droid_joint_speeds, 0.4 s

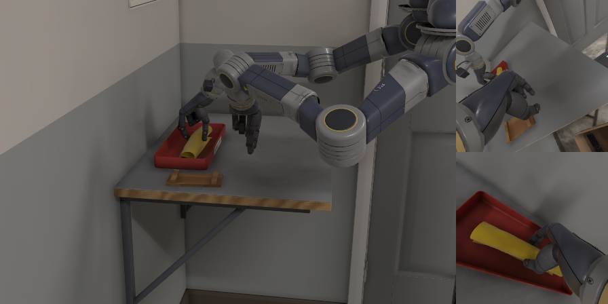R joints 14 68 -64 47 39 -66 35, 698 -140 891, -11 0 -99, 99 -8 -11, 28, tips 13 21 125, 23 64 127, 8 65 126, -10 43 56, -22 42 51. L joints 38 67 -71 80 94 -83 -56, 496 103 956, 0 0 -100, 4 100 0, 12, tips 15 -28 124, 15 -66 126, 6 -43 74, -10 -40 66, -21 -39 60. Torso joints 587. Base. Camera 309 1471 1417, 17 -93 -33, -98 -18 0

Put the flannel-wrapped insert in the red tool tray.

[-0.03, -0.09, -0.04, -0.09, -0.19, 0.32, 0.10, 0.86, 0.000, 0.000, 0.000, 0.000, -0.002, -0.001, 0.000, 0.000, 0.000, 0.000, 0.000, 0.000, 0.000, 0.000, 0.000, 0.00, 0.00, 0.00, 0.00, 0.00, 0.00, 0.00, 0.87, 0.000, 0.000, 0.000, 0.000, 0.000, 0.000, 0.000, 0.000, 0.000, 0.000, 0.000, 0.000, 0.000, 0.000, 0.000, 0.000, 0.000, 0.000, 0.000]
